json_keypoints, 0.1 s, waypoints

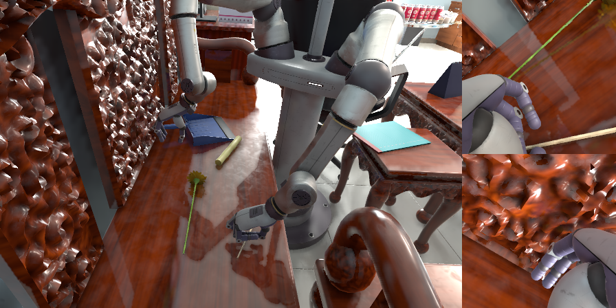R 473 -308 140, 0 -1 -100, 47 -88 1, 50, tips 17 18 137, 26 85 137, 5 85 138, -15 85 133. L 592 118 12, 0 0 -100, -54 84 0, 4, tips 17 -32 113, 25 -70 114, 6 -36 99, -11 -30 88. Camera 1071 358 679, -69 -45 -57, -58 82 5
{"right": {"points": [472.5, -307.7, 260.0, 456.4, -277.6, 139.8, 489.7, -339.4, 140.3], "thumb": [16.7, 18.3, 136.7], "index": [25.6, 85.1, 137.5], "middle": [5.5, 84.9, 137.6], "ring": [-14.9, 85.4, 133.4]}, "left": {"points": [592.0, 117.5, 131.5, 585.0, 128.0, 11.6, 598.1, 107.6, 11.5], "thumb": [17.3, -32.1, 112.7], "index": [24.8, -69.7, 114.2], "middle": [5.5, -35.9, 98.6], "ring": [-10.9, -30.4, 88.2]}}

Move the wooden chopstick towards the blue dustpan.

{"right": {"points": [472.2, -307.0, 258.9, 456.1, -277.0, 138.6, 489.4, -338.7, 139.2], "thumb": [16.7, 17.8, 136.4], "index": [25.2, 85.2, 137.6], "middle": [5.5, 84.6, 137.5], "ring": [-15.0, 85.6, 133.5]}, "left": {"points": [592.4, 120.3, 121.5, 585.5, 130.8, 1.5, 598.6, 110.4, 1.4], "thumb": [17.4, -31.1, 112.5], "index": [24.7, -70.1, 114.4], "middle": [5.5, -35.9, 98.7], "ring": [-10.9, -30.3, 88.4]}}
